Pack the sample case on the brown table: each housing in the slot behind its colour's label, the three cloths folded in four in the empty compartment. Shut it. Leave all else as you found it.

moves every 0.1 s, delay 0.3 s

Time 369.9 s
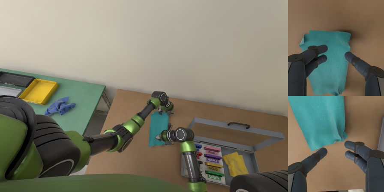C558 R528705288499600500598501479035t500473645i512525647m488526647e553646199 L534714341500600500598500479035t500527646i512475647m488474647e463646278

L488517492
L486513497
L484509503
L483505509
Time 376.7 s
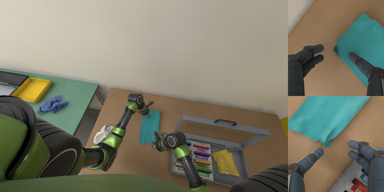C558 R520706291498591542574473562050t500466645i512533647m488533647e562645197 L496707348514589544548533418050t500534645i512467647m488467647e445652259

R496500500508481496500 L494498496509517502500
R496501501508481496500 L494498496509517502500
R496501501507482495500 L495498496509517502500
R496501501507482495500 L495498497509517502500
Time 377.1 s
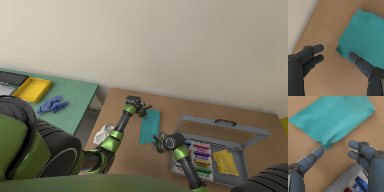C558 R519707292493587548560465572050t500466645i512533647m488533647e563644197 L495707347521584550531542415050t500534645i512467647m488467647e444652255

R495501501507482495500 L495499496509517502500
R496501501507482496500 L495499496509517503500
R495500501507482496500 L495498496509517503500
R496500502507481495500 L495498496509518503500
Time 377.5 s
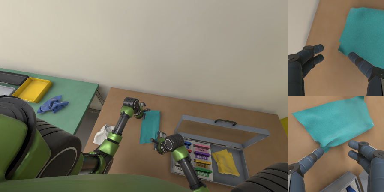C558 R517707292486583554540455580050t500466645i512533647m488533647e565644197 L493706346531579553512552416050t500534645i512467647m488467647e442652252

R495500502507481495500 L496498496509518503500
R496500503507481495500 L496498496509517503500
R496500503507482495500 L496499496508517503500
R496501503507482495500 L496499496508517503500
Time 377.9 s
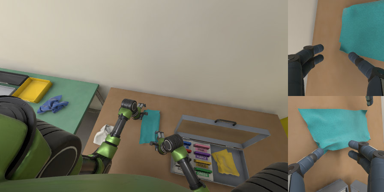C558 R516707293478579557518446582050t500466645i512533647m488533647e565644197 L492705345540574554492561421050t500534645i512467647m488467647e441652248

R495501503507482495500 L497499496508517503500
R496500503506482495500 L497498496508517503500
R496500503506481495500 L497498496508518504500
R496500504506481495500 L497499496508518504500
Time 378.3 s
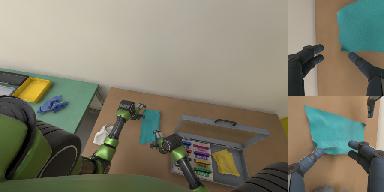C558 R514707294469576557496439579050t500466645i512533647m488533647e566645198 L491705344549570552474568432050t500534645i512467647m488467647e440652246

R496500504506481495500 L498500496508518504500
R496500504506482495500 L498500495508517504500
R496500504506482495500 L498499495508517504500
R496500504506482495500 L498499496508517504500
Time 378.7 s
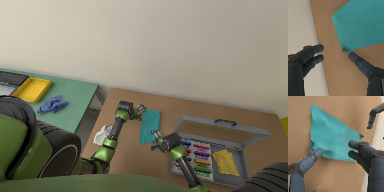C558 R512707296459574554472434569050t500466645i512533647m488533647e565645200 L490705342557568546455573449050t500534645i512467647m488467647e440651244

R496499504506481495500 L499499496508517504500
R496499505506481494500 L499500496507517504500
R496499505506482494500 L499500495507518505500
R496500505506482494500 L499500495507518505500
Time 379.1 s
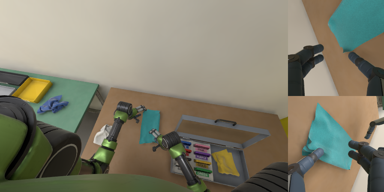C558 R511707298452573549453431556050t500466645i512533647m488533647e564646202 L490704341563566540442575467050t500534645i512467647m488467647e439651242

R497500505506482494500 L499499495508518505500
R497499505506481495500 L499500495508517505500
R497499505505481495500 L500500496508517505500
R498499505505481494500 L500500495507517505500
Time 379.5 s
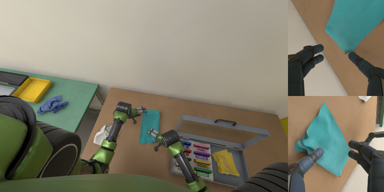C558 R509707299447573544439432540050t500466645i512533647m488533647e563647203 L489705339567567532434573485050t500534645i512467647m488467647e439651242

R498500506505482494500 L501500495507517505500
R498500506505482494500 L501500495507518505500
R497499506505482494500 L501500496507518505500
R497499506505481493500 L501500496507517505500
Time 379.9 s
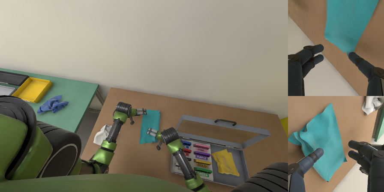C558 R508707301443574535428434520050t500466645i512533647m488533647e562648206 L489705338569569524428570506050t500534645i512467647m488467647e439651241

R498499506505481493500 L501500495507517506500
R498499507505482494500 L502500495507517506500
R498499507505482494500 L502500495507517506500
R499500507505482493500 L502500495507517506500
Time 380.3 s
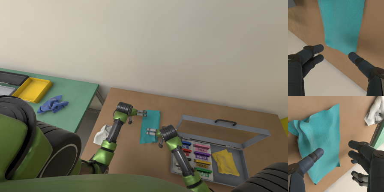C558 R507707304441577525420440496050t500466645i512533647m488533647e560649210 L490705336568572514428562530050t500534645i512467647m488467647e439651241

R499499507505481493500 L502500495507518506500
R499499507505482494500 L503500495506517505500
R499499504503488496500 L502499497505511503500
L501499498
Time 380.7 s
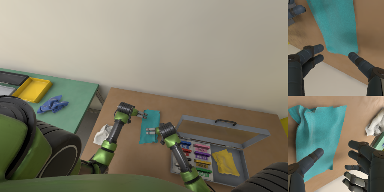C558 R507707306443580518419447477050t500466645i512533647m488533647e559650212 L490705335565576507431555548050t500534645i512467647m488467647e439651241

R500499499501499499500
hold
R500500499 L500500499500500500500
R500500500500499500500 L500500499500501501500
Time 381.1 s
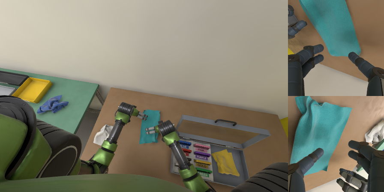C558 R507707307444582513420451464050t500466645i512533647m488533647e558650214 L491705334563578502436550559050t500534645i512467647m488467647e438651241

R500500502501494498500 L501500498502506502500
R500499505503488495500 L502500496504512504500
R500499507504483494500 L502500495506516506500
R500499507505481493500 L503500494507517506500
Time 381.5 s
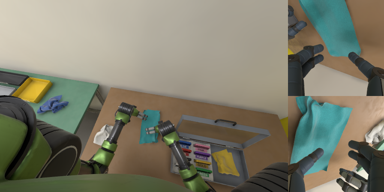C558 R507707308445582512421452462050t500466645i512533647m488533647e558650215 L491706334562578502437549561050t500534645i512467647m488467647e438651241

R502499507505481493500 L503500494507517506500
R502499507505482493500 L504500494507517506500
R503499506505482494500 L504500494507517506500
R504499506505482494500 L504500494507518507500
